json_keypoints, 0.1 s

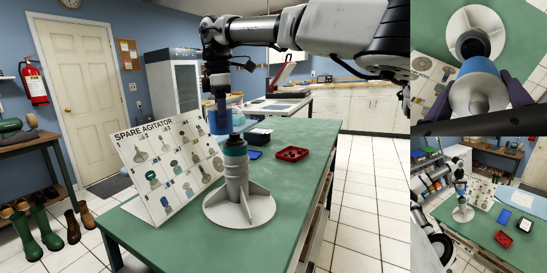R 590 371 284, 0 1 -100, -83 55 0, 66. Base. Camera 155 719 403, 80 -53 -29, -57 -81 -9
{"arm": {"points": [590.2, 370.2, 403.8, 626.3, 347.2, 283.7, 554.3, 394.8, 283.9]}, "base": [0.0, 0.0, 0.000]}

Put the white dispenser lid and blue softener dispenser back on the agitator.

{"arm": {"points": [591.3, 368.8, 403.6, 623.4, 348.3, 283.6, 559.6, 390.5, 283.7]}, "base": [-0.1, 0.1, 0.000]}
